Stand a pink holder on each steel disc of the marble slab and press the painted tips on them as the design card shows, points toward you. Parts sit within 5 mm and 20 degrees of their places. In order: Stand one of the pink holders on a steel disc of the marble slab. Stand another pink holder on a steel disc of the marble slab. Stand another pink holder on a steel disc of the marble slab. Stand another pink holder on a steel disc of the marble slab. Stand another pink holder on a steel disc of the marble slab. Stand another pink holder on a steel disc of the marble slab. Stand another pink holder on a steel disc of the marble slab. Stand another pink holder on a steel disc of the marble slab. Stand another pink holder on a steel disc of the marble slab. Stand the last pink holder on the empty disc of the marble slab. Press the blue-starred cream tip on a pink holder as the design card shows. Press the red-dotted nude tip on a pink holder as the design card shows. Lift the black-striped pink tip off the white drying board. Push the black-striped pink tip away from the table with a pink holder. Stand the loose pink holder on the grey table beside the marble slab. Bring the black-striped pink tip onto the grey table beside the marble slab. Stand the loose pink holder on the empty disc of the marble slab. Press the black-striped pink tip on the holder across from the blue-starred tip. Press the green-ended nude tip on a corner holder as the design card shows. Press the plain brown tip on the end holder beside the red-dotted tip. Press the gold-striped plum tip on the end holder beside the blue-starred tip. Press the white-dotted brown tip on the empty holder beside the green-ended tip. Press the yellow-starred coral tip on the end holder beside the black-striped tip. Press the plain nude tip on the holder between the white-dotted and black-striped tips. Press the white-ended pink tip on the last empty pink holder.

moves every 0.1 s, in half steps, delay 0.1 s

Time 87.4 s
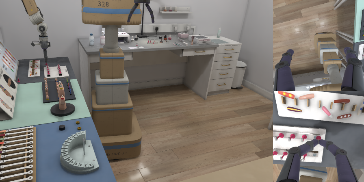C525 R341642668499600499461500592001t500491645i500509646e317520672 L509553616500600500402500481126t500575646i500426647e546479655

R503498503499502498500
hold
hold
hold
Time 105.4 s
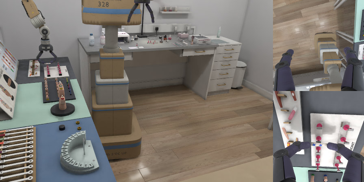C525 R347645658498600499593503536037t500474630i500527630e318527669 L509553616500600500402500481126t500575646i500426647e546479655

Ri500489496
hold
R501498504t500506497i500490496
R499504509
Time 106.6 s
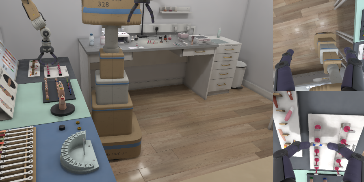C525 R347647660497600500593503536040t500472630i500529631e319529668 L509553616500600500402500481126t500575646i500426647e546479655

hold
hold
hold
R501488502
R501482504
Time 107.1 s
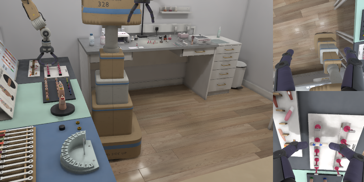C525 R347647660497600500593503536047t500468630i500532631e319529668 L509553616500600500402500481126t500575646i500426647e546479655

R501486504
R501492502
hold
hold
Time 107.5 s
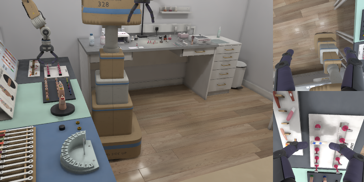C525 R347645660497600500593503536047t500468630i500532631e319527669 L509553617500600500402500481126t500575646i500426647e546479655

R488498496499500498500
R475498489
R466500486501498497500
R466502486501498496500
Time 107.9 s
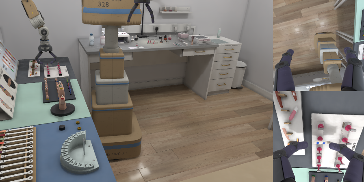C525 R344645658498600499593502536047t500468630i500532631e318526669 L509553616500600500402500481126t500575646i500426647e546479655

R480506490
R495506497
R501498502
R498490507
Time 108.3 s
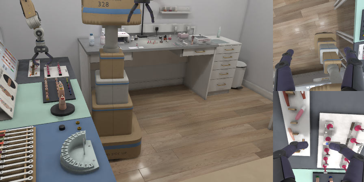C525 R339647656500600500593500537047t500468630i500532630e318526669 L509553616500600500402500481126t500575646i500426647e546479655

R481486525
R462486551500502500500
R441494581500504500500
R426502599500506500500
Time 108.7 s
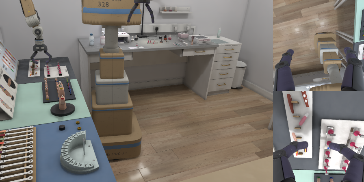C525 R335645661500600500593500536047t500468630i500532630e317522672 L509553616500600500402500481126t500575646i500426647e546479655

R416510608498506501500
R417516606498504501500
R423524602498504501500
R429530591
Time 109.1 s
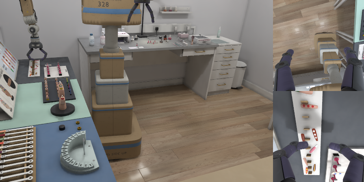C525 R318648683500600500595500532047t500468630i500532630e317522675 L509553617500600500402500481126t500575646i500426647e546479655

R451532567500502500500
R474530541
R490518520499502503500
hold
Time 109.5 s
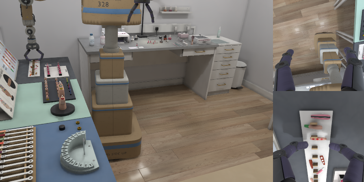C525 R307655698501600500595499531047t500468630i500532630e319535675 L509553617500600500402500481126t500575646i500426647e546479655

R501498502
hold
R500500500
R503506501
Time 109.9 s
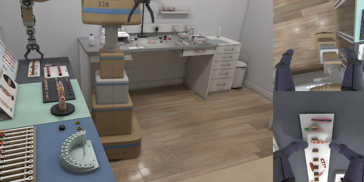C525 R307656698500600500595500530047t500468630i500532630e319536675 L509553616500600500402500481126t500575646i500426647e546479655

R503512501500498500500
R503512501
R501508502t500504500i500495500
hold
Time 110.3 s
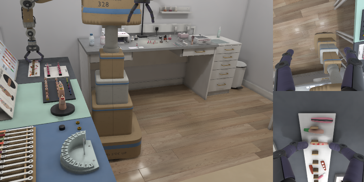C525 R307658698500600500595500531047t500468630i500532630e320539675 L509553617500600500402500481126t500575646i500426647e546479655

hold
Rt500504500i500495500
Rt500504499i500495499
Rt500507497i500490496
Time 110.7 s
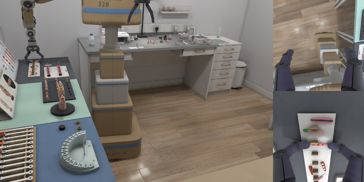C525 R307659698500600500595500531040t500472630i500529630e320539675 L509553617500600500402500481126t500575646i500426647e546479655

Rt500503499i500495499
R503494501
R504488499
R516472484i500495498
R534460463t500504499i500494498
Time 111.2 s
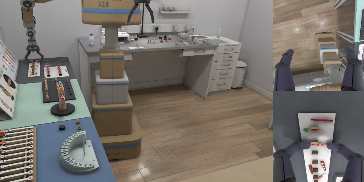C525 R307658698500600500595500531037t500473630i500528630e319538675 L509553617500600500402500481126t500575646i500426647e546479655

R555458439501498502500t500505498i500493497
R574464418t500506498i500492497
R581468409500496500500i500491497
R583474407t500506498i500490497
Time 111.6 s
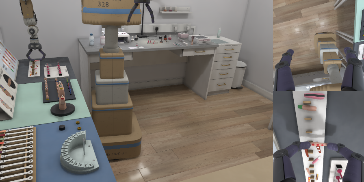C525 R317650686498600500595502532037t500474630i500527630e317525674 L509553616500600500402500481126t500575646i500426647e546479655

R583478407500498500500t500507497i500489496
R579480408500498500500i500488496
R583484407500496500500i500490496
R579488410
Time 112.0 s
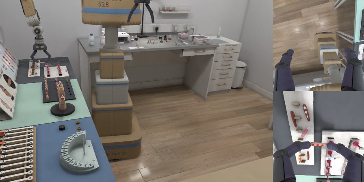C525 R334646665498600499594502534036t500474630i500527630e317522672 L509553616500600500402500481126t500575646i500426647e546479655

R578490412501498502500
R572494421501498502500
R552502442
R534506463500498500500
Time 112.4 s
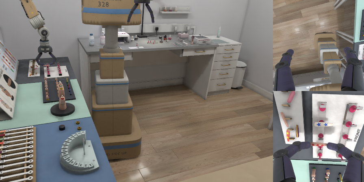C525 R350644646498600499593502536036t500474630i500527630e320531664 L509553616500600500402500481126t500575646i500426647e546479655

R518504484
hold
hold
hold
